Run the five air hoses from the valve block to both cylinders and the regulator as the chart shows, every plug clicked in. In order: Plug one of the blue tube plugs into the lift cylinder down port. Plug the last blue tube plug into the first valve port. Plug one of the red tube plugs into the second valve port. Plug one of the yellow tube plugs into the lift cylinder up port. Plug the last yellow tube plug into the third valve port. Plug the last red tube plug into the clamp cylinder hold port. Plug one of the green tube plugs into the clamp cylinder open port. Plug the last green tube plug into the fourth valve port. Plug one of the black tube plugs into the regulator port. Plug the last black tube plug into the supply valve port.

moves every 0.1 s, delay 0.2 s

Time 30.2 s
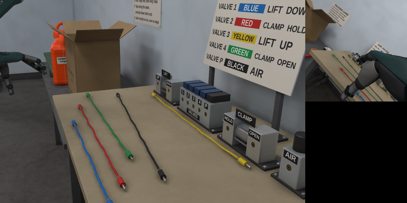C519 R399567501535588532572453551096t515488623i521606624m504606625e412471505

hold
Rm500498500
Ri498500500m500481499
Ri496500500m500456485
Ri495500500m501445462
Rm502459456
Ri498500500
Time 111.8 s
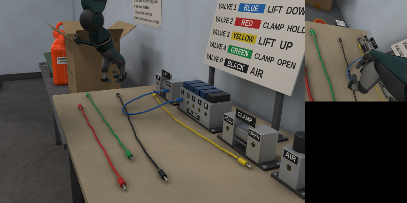C519 R462576521493599489573513567013t517528606i517567608m506543574e456434512

R458529496519517505500
R464533498517513505500
R471531502513508504500
R479524506509503503500
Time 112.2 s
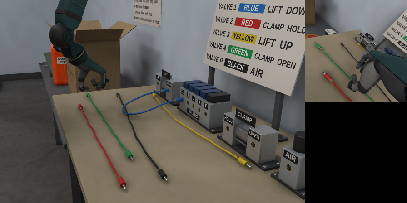C519 R445585520488598518588502547013t517528606i517567608m506543574e452456519

R487517510505500502500
R494509509502498501500
R498504505
hold
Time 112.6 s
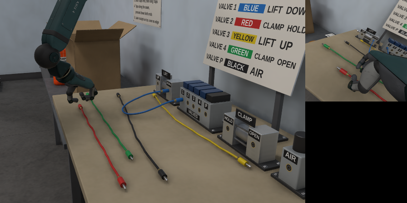C519 R437594523485594530590500544013t517528606i517567608m506543574e446467522

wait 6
R500500499
hold
hold
R500500500
R499502504500498500500
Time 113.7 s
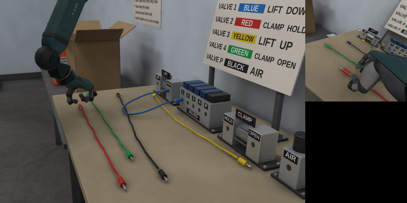C519 R437594524485594529589500545013t517528606i517567608m506543574e446467523

R497505509499496499500
R496507512499495499500
R495507512499495499500
R496506510500496499500
R497506507500497500500
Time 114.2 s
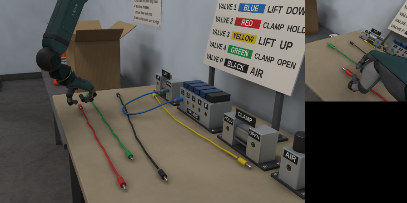C519 R436597527484595528587500550013t517528606i517567608m506543574e443468525

R498509503
R499510501
R500509500500500500500
R501507500t500501500
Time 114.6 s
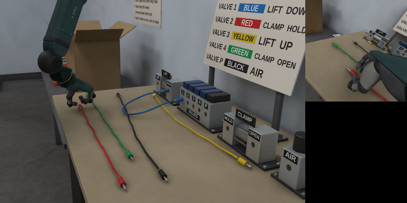C519 R434600530484595527585500553013t517528606i517567608m506543574e441470526

R500505499499499499500t500503499i500497499
R500502500498498499500t500504500i500496500
R500500501498497499500t501504498i501495498m500500499
R501500501498498499500t501509497i502491496m501500497
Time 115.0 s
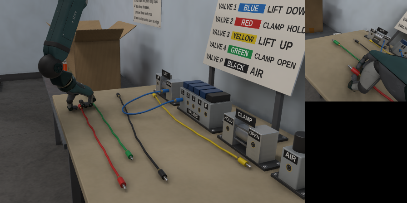C519 R434603529484595526584500554011t517529606i517566608m506543574e441472525

Rt502515493i503486492
R500500499t502517492i503485492m500500497
Rm500500497
Rt502515492i503484492m500500497
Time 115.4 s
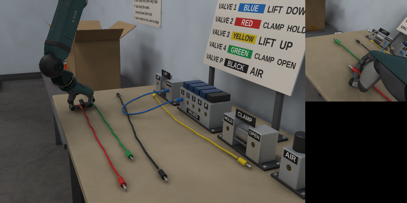C519 R435603530484596524583500556000t518536604i519559605m507543571e441471525

Rt502516492i503483491m500500497
Rt502516491m500500497
Ri503482489m500500497
R500501501
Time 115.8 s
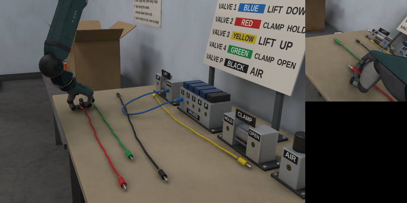C519 R435603529484596524583500556000t518537605i519559607m506543567e441471525

Rm500501497
hold
hold
R502492500
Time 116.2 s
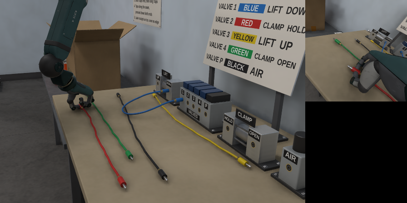C519 R435602530484596524583500556000t518537605i519559607m507544564e441471525

R505484500500502500500
R515478499500507503500
R525475497501514506500
R536473496502519508500
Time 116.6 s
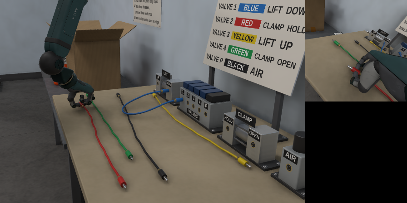C519 R436598530484596524584500554000t517537605i519559607m507544563e443466525

R542472494502523510500
R545473493502525512500
R545475493502526512500
R544478492503526512500
